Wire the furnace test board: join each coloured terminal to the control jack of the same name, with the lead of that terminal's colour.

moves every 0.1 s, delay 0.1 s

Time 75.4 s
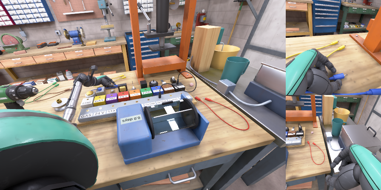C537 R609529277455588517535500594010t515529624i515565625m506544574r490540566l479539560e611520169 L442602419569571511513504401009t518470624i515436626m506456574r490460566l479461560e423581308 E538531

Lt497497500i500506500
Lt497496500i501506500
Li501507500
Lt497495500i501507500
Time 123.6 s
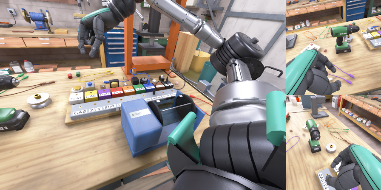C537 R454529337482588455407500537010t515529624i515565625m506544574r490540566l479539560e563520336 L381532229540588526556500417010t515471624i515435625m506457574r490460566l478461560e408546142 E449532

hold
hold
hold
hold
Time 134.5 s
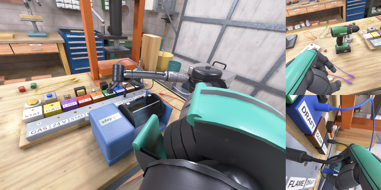C535 R509580394577559525471498596003t516533624i516558625m507544566r490541559l479540553e562541341 L383533205534588534571500429010t515471624i515435625m506457574r490460566l478461560e427547125 E438531

R502501500503500504500
R502501500503500503500
R501503500502500502500
R501504500
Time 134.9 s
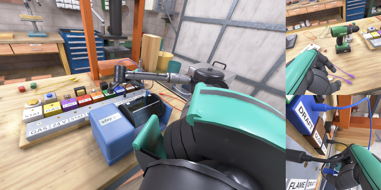C535 R509581394574562527471493595003t516533624i516558625m507544566r490541559l479540553e563542340 L383532205534588534571500429010t515471624i515435625m506457574r490460566l478461560e427547125 E438531

R501502500500500501500e502498500
Re501497500
R500500500
hold
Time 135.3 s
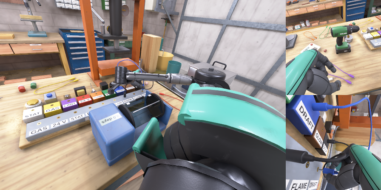C535 R509582394573563527471492595003t516533624i516558625m507544566r490541559l479540553e564541339 L383533205534588534571500429010t515471624i515435625m506457574r490460566l478461560e427547125 E438531

hold
R500500500
R500501500
R500503500
R500504500
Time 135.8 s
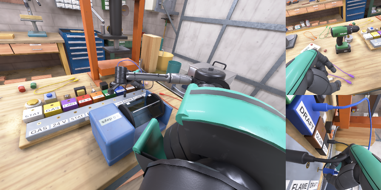C535 R509582395573563527471492595003t516533624i516558625m507544566r490541559l479540553e564541340 L383532205534588534571500429010t515471624i515435625m506457574r490460566l478461560e427547125 E438531

hold
hold
hold
hold
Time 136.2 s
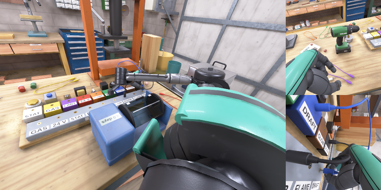C535 R509583395573563527471492595003t515533624i516558625m507544566r490541559l479540553e564541340 L383532205534588534571500429010t515471624i515435625m506457574r490460566l478461560e427547125 E438531

hold
R501500500t501506498i501494498m500500501l500500501
R501501500t501511497i501489497m499500500l500501500
R501503500t502512497i502488496m500501498r499501498l500501499
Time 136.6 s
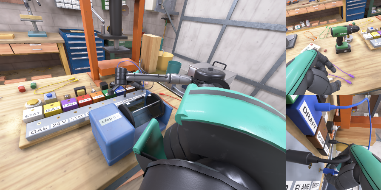C535 R509583395573563527471492595002t515534624i516558625m507544567r490541559l479541554e564541340 L383532205534588534571500429010t515471624i515435625m506457574r490460566l478461560e427547125 E438531

R501505499l500501498
R501506499m500501497r500501498
R501507499t502514495i502485494r500501498l500500499
R501507499t502518494i503482493l500500499
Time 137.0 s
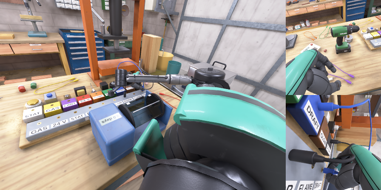C535 R509585394573563528471491595002t515535624i516557625m506545563r490543557l478542552e564541340 L383533205534588534571500429010t515471624i515435625m506457574r490460566l478461560e427547125 E438531

R501508499t503520492i504479491
R502509499t503522491i504476489
R502510499t504524490i505474488
R502508499t504525489i505473487
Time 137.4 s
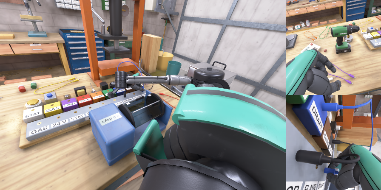C535 R509587394572563528471491595000t513536623i516558625m506545563r490543556l478542551e564541340 L383533205534588534571500429010t515471624i515435625m506457574r490460566l478461560e427547126 E438531

hold
R502503500i505472487
R501500501
R501498502
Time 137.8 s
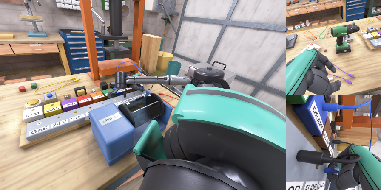C535 R509586394573563528471491595000t514536623i516558626m506545563r490543556l478542551e564541340 L383533205534588534571500429010t515471624i515435625m506457574r490460566l478461560e427547125 E438531

R500496502
R500496501
Rt503524490i504475488
R500497500t503527489i505472487
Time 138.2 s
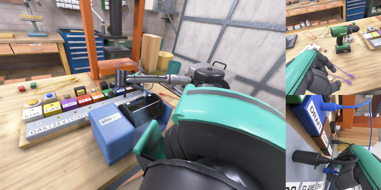C535 R510586394573563527471492595001t516535624i517557625m506545563r490543556l478542551e564541339 L383532205534588534571500429010t515471624i515435625m506457574r490460566l478461560e427547125 E438531

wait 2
Rt503529488i506472486
hold
Rt502528489i505473487
R500499500t501520493i503482492m500500502r500499502l500499501
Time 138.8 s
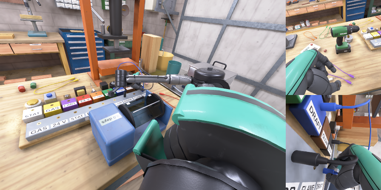C535 R510586394573563527471492595002t516534624i516556626m506545563r490543556l478542551e564541339 L383532205534588534571500429010t515471624i515435625m506457574r490460566l478461560e427547125 E438531

R500500500t500505498i500498498m500499507r500498506l501499503
Rt499496500i499508500m500499506r500499506l501498505
R499498499500500499500t499495500i499509500m500499508r500499504
R496492498501500496500t499495500i499508500r500500502
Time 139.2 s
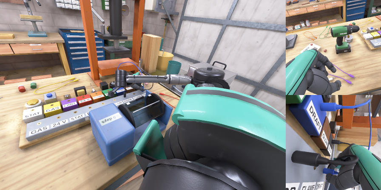C535 R509585395573563527471492595006t515532624i516560625m506544569r490541562l479540555e563541340 L383532205534588534571500429010t515471624i515435625m506457574r490460566l478461560e427547125 E438531

R492486497503499494500t500497500i500503500r500500502l500500502
R489481496504499492500t500499500m500500501r500500502
R488477495504498492500r500500502l500500502
R487469492502494494500t500501500
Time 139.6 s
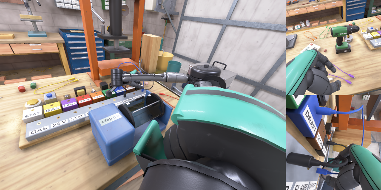C535 R506579393578554531469490595012t515528624i515565625m507544574r490541564l478539558e558538342 L383533205534588534571500429010t515471624i515435625m506457574r490460566l478461560e427547125 E438531

R486463487500490497500r500499501l501500501
R486461483496487500500r500499501l501500501
R485464481492485502500
R483469480490486504500
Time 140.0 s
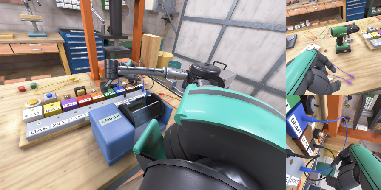C535 R499563388573553542454494589011t515529624i515565625m507544574r490540566l479539559e560538341 L383532205534588534571500429010t515471624i515435625m506457574r490460566l478461560e427547125 E438531

R482475479488488505500
R481479478486489506500
R480482478486490506500
R481484479486491507500
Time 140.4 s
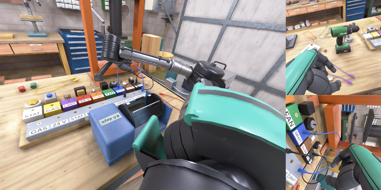C535 R491553379561567543438505579011t515529624i515565625m507544574r490540566l479539559e559536342 L383532205534588534571500429010t515471624i515435625m506457574r490460566l478461560e427547125 E438531

R482486481485492508500
R483487482484493508500
R483489482484494508500
R484489483485494509500
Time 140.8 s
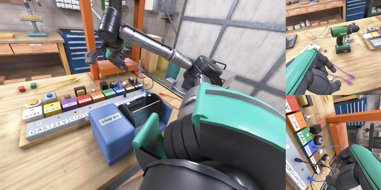C535 R483548370548581533428514568011t515529624i515565625m507544574r490540566l479539559e556532343 L383532205534588534571500429010t515471624i515435625m506457574r490460566l478461560e427547125 E438531

R485490484485494510500
R485490484485494510500
R486490485485494510500
R487491485486495510500
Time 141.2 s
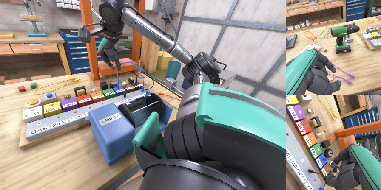C535 R475544362533593517420518558011t515529624i515565625m507544574r490540566l479539559e555531344 L383532205534588534571500429010t515471624i515435625m506457574r490460566l478461560e427547125 E438531

R487491486486495510500
R487491486486495511500
R487492487486494511500
R488493487486494511500
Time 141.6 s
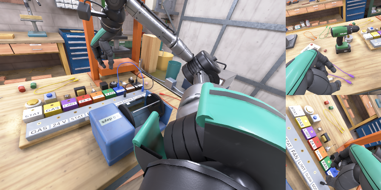C535 R469540355518598499413516547011t515529624i515565625m507544574r490540566l479539559e555531343 L383532205534588534571500429010t515471624i515435625m506457574r490460566l478461560e427547125 E438531

R488492487486494511500
R488492487486494511500
R487493487486494511500
R487493487487494512500
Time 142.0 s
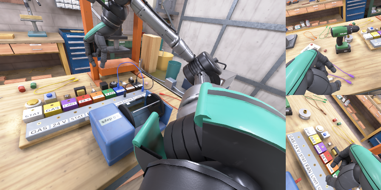C535 R463537348503598480407510536011t515529624i515565625m507544574r490540566l479539559e556531343 L383532205534588534571500429010t515471624i515435625m506457574r490460566l478461560e427547125 E438531

R487493486487493511500
R487492486487493510500
R487493487488493508500
R488495489491494505500
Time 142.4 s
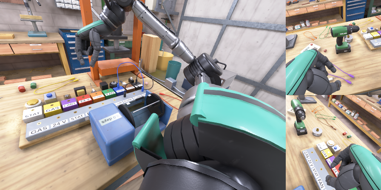C535 R457534342491592461403502525011t515529624i515565625m507544574r490540566l479539559e556532343 L383532205534588534571500429010t515471624i515435625m506457574r490460566l478461560e427547125 E438531

R490496491493495503500
R495497495
R499499498499499500500
hold
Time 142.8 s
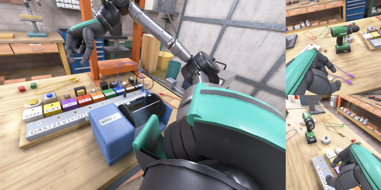C535 R453532338491588453402500519011t515529624i515565625m507544574r490540566l479539559e555531344 L383533205534588534571500429010t515471624i515435625m506457574r490460566l478461560e427547125 E438531

hold
B500500499
B500502492
B501504479
B501506465
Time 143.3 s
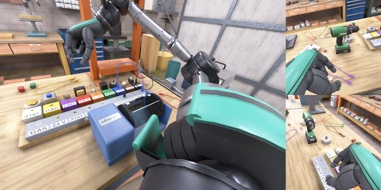C535 R453532338491588453402500519011t515529624i515565625m507544574r490540566l479539559e556531343 L383532205534588534571500429010t515471624i515435625m506457574r490460566l478461560e425547126 E438531

B501509453
B501511443
B502512435
B503513429
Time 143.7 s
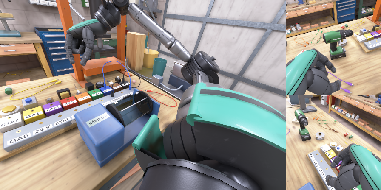C535 R453532338491588453402500519011t515529624i515565625m507544574r490540566l479539559e557531342 L383532205534588534571500429010t515471624i515435625m506457574r490460566l478461560e424547127 E438531

B503514426
B502514426
B502513429
B502512434
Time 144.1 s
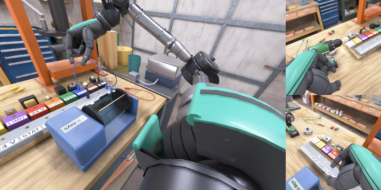C535 R453532338491588453402500519011t515529624i515565625m507544574r490540566l479539559e558531342 L383533205534588534571500429010t515471624i515435625m506457574r490460566l478461560e424547127 E438531

B502511442
R500500501 B501509453
B501507465
B501504478
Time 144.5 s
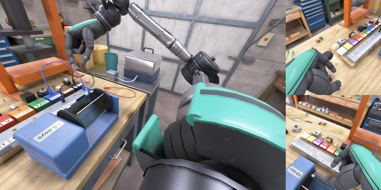C535 R453532338491588453402500519011t515529624i515565625m507544574r490540566l479539559e556531343 L383533205534588533571500429010t515471624i515435625m506457574r490460566l478461560e426547126 E438531

hold
hold
hold
hold
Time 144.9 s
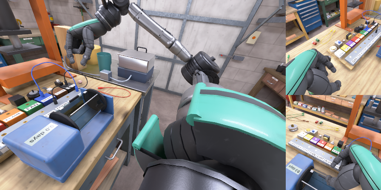C535 R453532338491588453402500519011t515529624i515565625m507544574r490540566l479539559e555531344 L383532205534588534571500429010t515471624i515435625m506457574r490460566l478461560e427547125 E438531

hold
E502500
E518501
E547501
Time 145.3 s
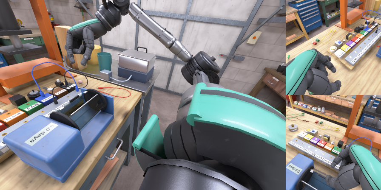C535 R455532339490588453402500520011t515529624i515565625m507544574r490540566l479539559e557531343 L383532207534588533570500428010t515471624i515435625m506457574r490460566l478461560e425547127 E439531

E582502
E612502
E633502
E640502
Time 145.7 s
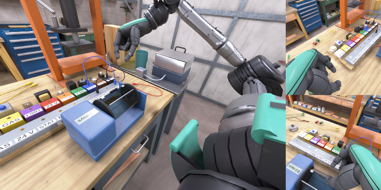C537 R504531348472588461419500558011t515529624i515565625m507544574r490540566l479539559e598530311 L385531257545588516534500406010t515471624i515435625m506457574r490460566l478461560e391546166 E463532

E633502
E613502
E581502
hold
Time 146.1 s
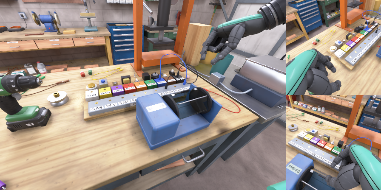C539 R563530331457588480458500591011t515529624i515565625m507544574r490540566l479539559e627529252 L414531310547588492484500401010t515471624i515435625m506457574r490460566l478461560e375545229 E492532

hold
hold
hold
hold
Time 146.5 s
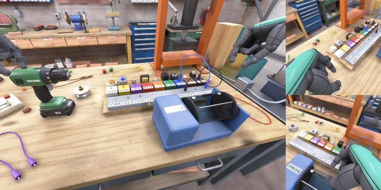C540 R570530327455588483464500593011t515529624i515565625m507544574r490540566l479539559e628529244 L420531316546588489477500403010t515471624i515435625m506457574r490460566l478461560e375545237 E496533

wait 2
L496508495500501499500
L492518490499503497500
L487527485499505496500e504530488
L483534482499506495500
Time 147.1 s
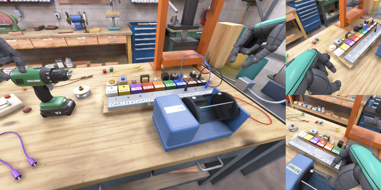C540 R570530327455588483464500593011t515529624i515565625m507544574r490540566l479539559e628529244 L418536313548587487474500403010t515471624i515435625m506457574r490460566l478461560e375551232 E496533

L479539480498507494500
L479541479497507494500
L480541479497507495500e514533484
L482542480497508495500e509520477
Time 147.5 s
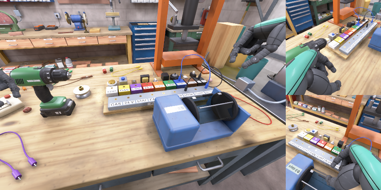C540 R570530327455588483464500593011t515529624i515565625m507544574r490540566l479539559e628529243 L411551305554582482467500406011t515471624i515435625m506457574r490460566l478461560e381567229 E496533

L483543481497508494500e506511474
L484544484497507494500e503505475
L487544488497507495500e504505482
L490542491497506496500e505507490
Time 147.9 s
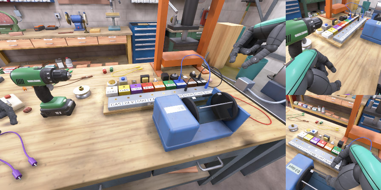C540 R570530327455588483464500593011t515529624i515565625m507544574r490540566l479539559e628529244 L403572296559575471456500410011t515471624i515435625m506457574r490460566l478461560e384574217 E496533

L494533494498505497500e502501492
L496523496499504497500e497495493
L498511498e497494496
hold
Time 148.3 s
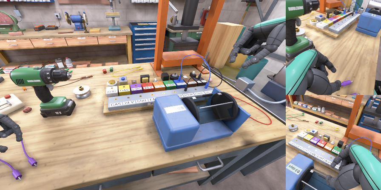C540 R570530327455588483464500593011t515529624i515565625m507544574r490540566l479539559e628529243 L400585293561572466450500413011t515471624i515435625m506457574r490460566l478461560e384573214 E496533

hold
hold
L509508496
L517517491501499499500
